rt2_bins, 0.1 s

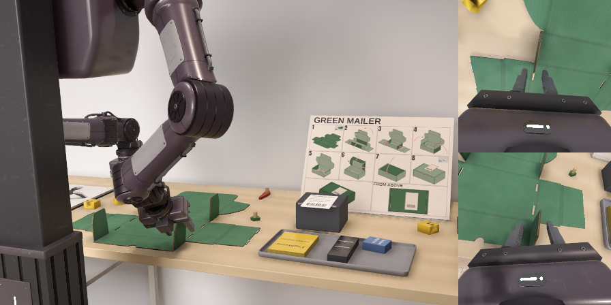R 249 -134 48, 74 1 -67, 20 -96 20, 50. L 424 103 58, 5 -5 -100, 11 -99 5, 30. Base. Camera -894 -745 492, 91 37 -19, 37 -93 -3

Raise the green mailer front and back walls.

0 128 128 128 127 124 129 139 131 128 128 127 132 127 185 128 128 128
